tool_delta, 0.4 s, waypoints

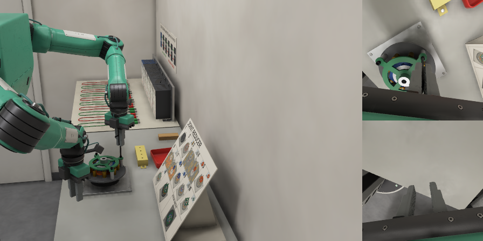R -334 722 1157, -1 100 0, 74 1 -67, 26. L -235 688 1498, 0 100 0, 89 0 -47, 5. Base. Camera 843, 0 37 93, 100 -1 0

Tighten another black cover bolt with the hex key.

R499501500 L500500506500500501496 B500500500
